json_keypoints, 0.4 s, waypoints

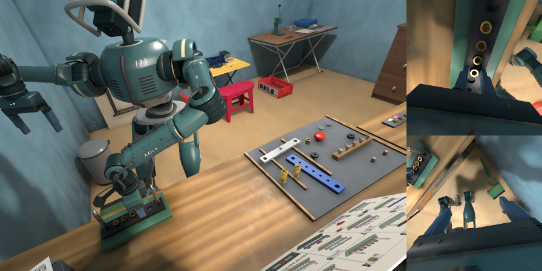R 329 -255 311, 0 0 -100, 0 -100 0, 110. L 461 46 45, 0 -1 -100, -86 -51 0, 26. Base. Camera 826 359 623, -79 -13 -60, -7 99 -13
{"right": {"points": [329.3, -254.7, 430.6, 329.5, -189.7, 310.6, 329.5, -319.7, 310.5]}, "left": {"points": [461.1, 46.5, 164.7, 441.3, 34.2, 44.8, 480.8, 57.5, 44.6]}, "base": [0.0, 0.0, 0.000]}

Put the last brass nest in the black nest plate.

{"right": {"points": [329.3, -254.7, 430.0, 329.3, -189.7, 310.0, 329.4, -319.7, 310.0]}, "left": {"points": [461.2, 46.5, 174.3, 441.1, 34.1, 54.4, 481.1, 57.7, 54.2]}, "base": [-0.1, 0.2, 0.000]}
